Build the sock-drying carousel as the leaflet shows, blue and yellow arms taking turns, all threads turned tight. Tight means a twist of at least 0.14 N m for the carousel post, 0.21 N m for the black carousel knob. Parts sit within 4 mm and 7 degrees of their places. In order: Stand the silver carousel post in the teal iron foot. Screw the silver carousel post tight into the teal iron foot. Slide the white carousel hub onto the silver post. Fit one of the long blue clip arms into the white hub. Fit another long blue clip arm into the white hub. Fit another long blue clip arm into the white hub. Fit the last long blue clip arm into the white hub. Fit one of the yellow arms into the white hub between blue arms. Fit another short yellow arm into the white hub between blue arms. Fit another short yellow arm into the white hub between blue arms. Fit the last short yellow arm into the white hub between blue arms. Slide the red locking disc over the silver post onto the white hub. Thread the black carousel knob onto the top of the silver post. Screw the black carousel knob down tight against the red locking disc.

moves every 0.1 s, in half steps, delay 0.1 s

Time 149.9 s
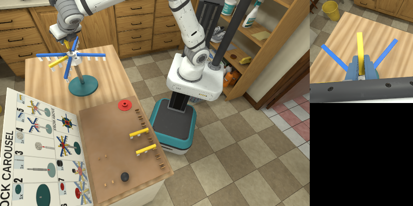C553 R398617420450577538560500580011e514551429

R499532498
R502524499
R500514500
hold
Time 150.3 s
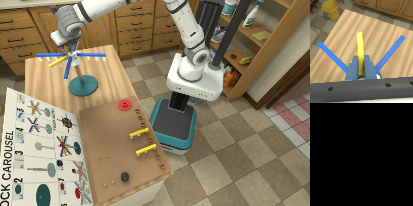C553 R398623420449577538560500580011e512553428

hold
hold
hold
R498508501
R498518501
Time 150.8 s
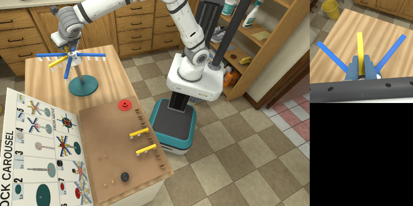C553 R398624420450577538560500580011e511553428

R498526501
R500524500500500500515
hold
hold
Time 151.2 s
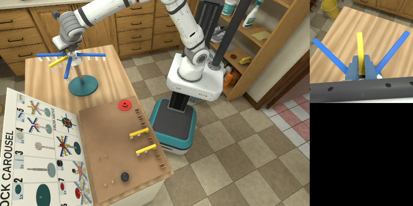C553 R398628420450578538560500580011e510554427

hold
hold
hold
hold
hold
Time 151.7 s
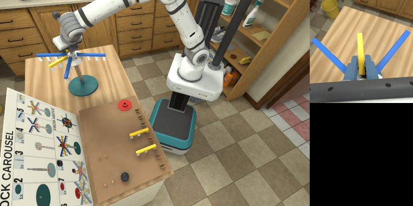C553 R398628420450578538560500580019e510554427

R500500500
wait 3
R488492494500490500500
R476486487500478500500
R471486479500470500500
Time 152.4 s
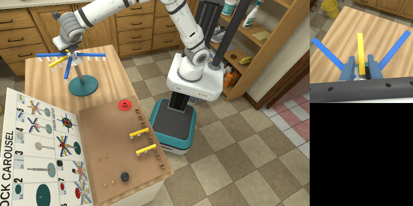C553 R397628419449578537559500581026e510554427

R472494473500468500507
R476498463500468500500
R483500458500470500513
R495500455498470501500
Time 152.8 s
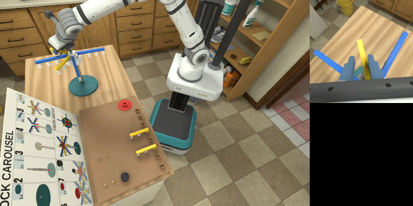C553 R391627414442578526540500592031e510554428

R505500455498468501500
R513500459500468500500
R518498463500468500500
R520500469500470500500
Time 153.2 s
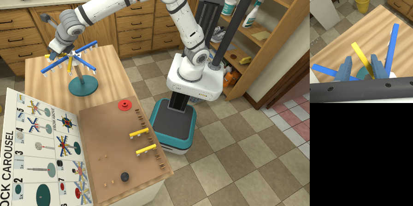C553 R392626405438577512520500598039e511553428

R520500473500470500500
R521500478500470500500
R519500482500470500500
R512500489500480500500
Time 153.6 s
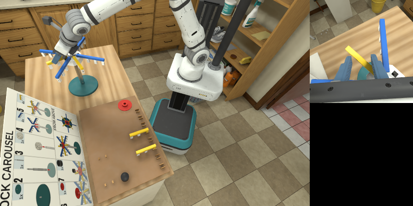C553 R396627400437577499499500600039e515550429

R505500497
hold
hold
R500474500
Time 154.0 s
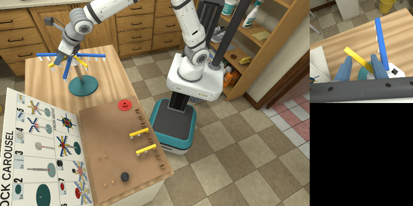C553 R397626398437577494490500599039e517549430

R505448497500498500491
R529434482498496501500
R559446466499494498500
R585468450500492500500
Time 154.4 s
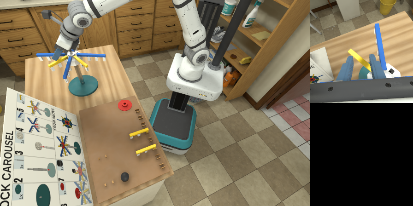C553 R399619397437577493489500599030e520547431

R598488441500490500500
R604500439500490500500
R604500439500492497500
R603506438500492497500
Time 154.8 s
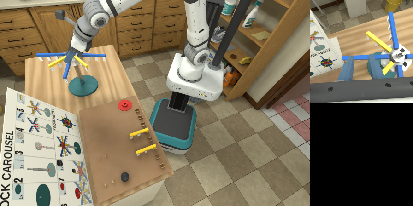C553 R417615386437577489483500599030e534541432

R603512438499492498500
R600526440500490500500
R596538442500490500500
R591552446499490498500
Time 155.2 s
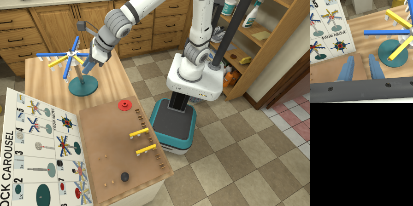C553 R438617374438577486477500597030e545538433

R588560448499492498500
R587566449499492498500
R585568448502490499500
R585570448502490499500
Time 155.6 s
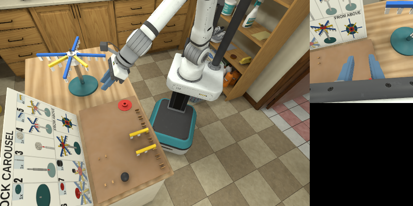C553 R456628364439577482472500596030e549537431

R585568448499490498500
R587568449499490498500
R587568449499492498500
R585568448500492500500
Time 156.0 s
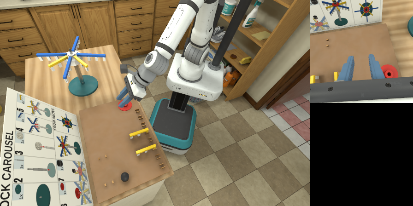C553 R473642353441578478465500594030e550538425

R582566450499492498500
R574562456499492498500
R564556462499492498500
R548546471
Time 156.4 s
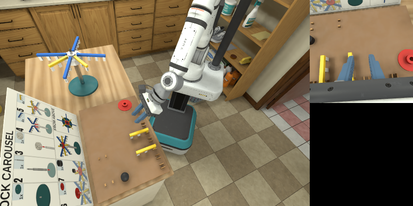C553 R489655344443578475460500592030e551541416

R534534479500496500500
R519520489
R509510496
hold
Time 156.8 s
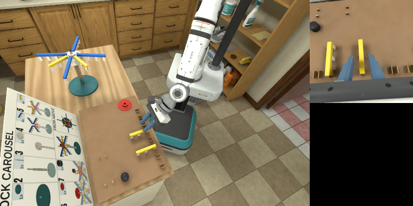C553 R497662339443578473457500590030e551543409

hold
hold
R496520498
R493540497
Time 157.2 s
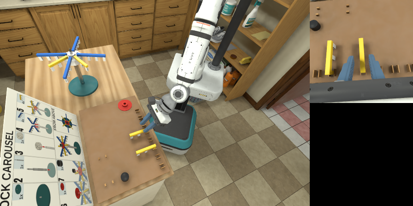C553 R497663339443578473457500590030e551544408

R493550497500502500500
R497538500
R500520500
hold
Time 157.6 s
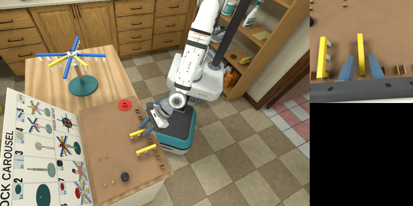C553 R496671339443578474458500591030e548547402

hold
R500500500499500498470
hold
hold
hold
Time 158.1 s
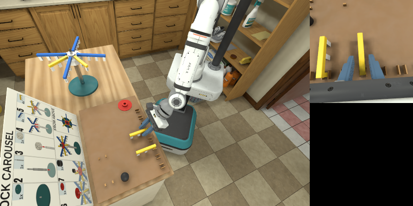C553 R496672339444578473458501591025e548548401

hold
hold
hold
hold
R501476502
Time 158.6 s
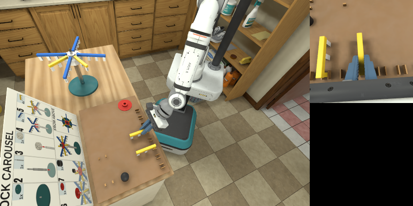C553 R496672339444578474458501591011e548548401

R501452502500502500500
R498422504500508500500
R494408509500516500500
R481398521500522500500
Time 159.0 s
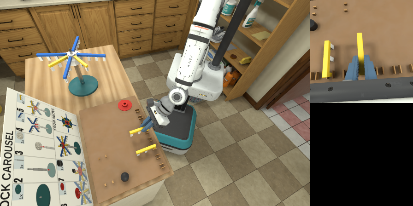C553 R496664339443578475460501592011e550544407

R466400536501528502500
R450410550501530502500
R441422558500530500500
R435428565500530500500
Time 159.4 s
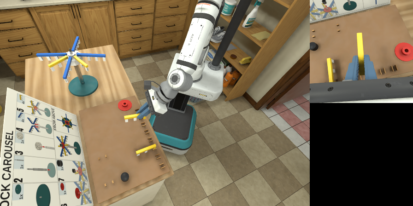C553 R490644345439578485476500597011e554539420

R434428566501530502500
R435428565501530502500
R435428565501530502500
R437430566500530500500
